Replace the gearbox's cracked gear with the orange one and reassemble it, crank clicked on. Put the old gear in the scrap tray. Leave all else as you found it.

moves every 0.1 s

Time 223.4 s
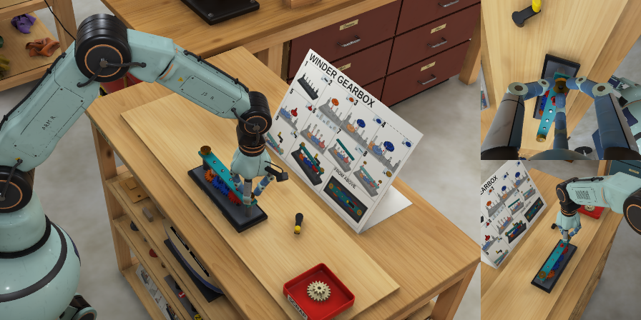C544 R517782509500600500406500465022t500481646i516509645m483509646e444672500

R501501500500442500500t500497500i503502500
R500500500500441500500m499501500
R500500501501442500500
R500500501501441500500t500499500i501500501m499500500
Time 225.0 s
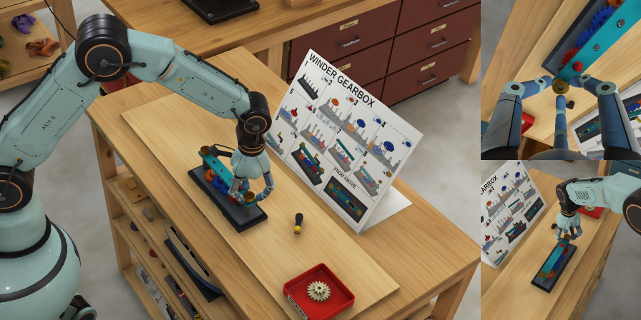C544 R517782509500600500564500577034t500475647i521512646m478513647e444673500

R500500500500441500500
R500500499500441500500t500506500i497498501m505497500
R500500499501441500500
R500500499501444500500i496498500m505497499
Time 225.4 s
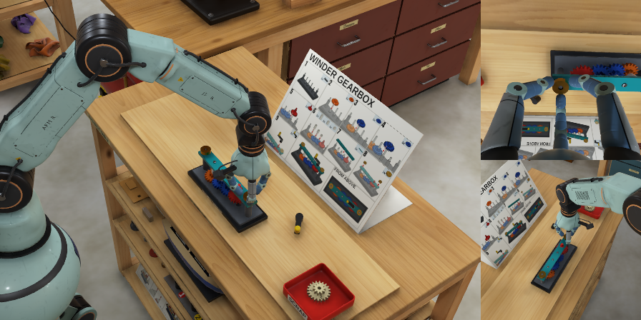C544 R517782509500600500479500598027t500480647i520511647m481511647e444672500

R501500500500464500500t500503499i497498499m504498499
Rt500507497i492495496m509495496
R499500501500519500500t500511495i487493494m514493493
R499500500500546500500t500509496i490495495m510495495
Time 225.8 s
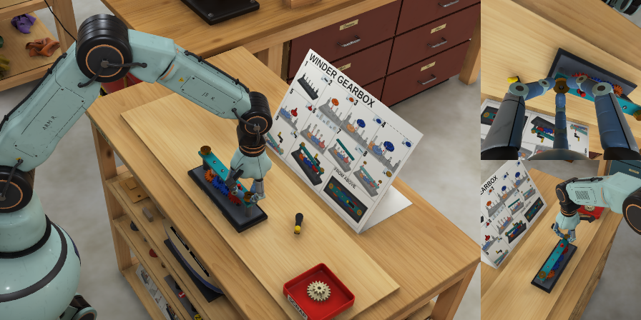C544 R517782509500600500453500588022t500481647i517509646m483509646e444673500

R499500500499558500500t500507497i493498497m507497497
R499500501499559500500t500508497i492497497m508496496
R499500502500560500500t500508496i491496496m510495495
R500500502500559500500t500509496m511494495
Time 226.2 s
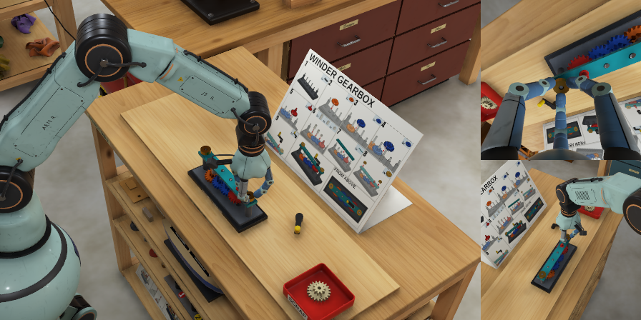C544 R517782509500600500547500588021t500481646i516508646m483509646e444672500

R500500502500558500500
R501500502500559500500i490496495
R501501502500560500500m511494494
R501501501500559500500
